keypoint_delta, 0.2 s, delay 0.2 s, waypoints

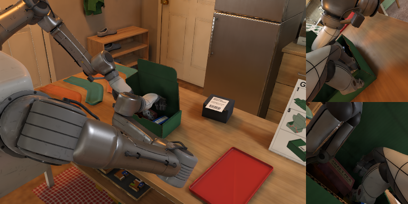R 30 648 1018, 38 88 28, 46 -45 77, 42, tips 14 24 133, 25 81 135, 6 82 135, -11 82 131. L -114 646 1040, 9 99 11, -76 0 65, 4, tips 17 -41 134, 24 -61 136, 6 -60 135, -11 -59 131. Base. Camera 700, 1 50 86, 100 -3 0

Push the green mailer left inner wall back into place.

R495504505496504495504497507t499492501i500501500m500500500r500500500 L500500500503500497496500502t502473489i498517493m500507497r500504498 B500500500
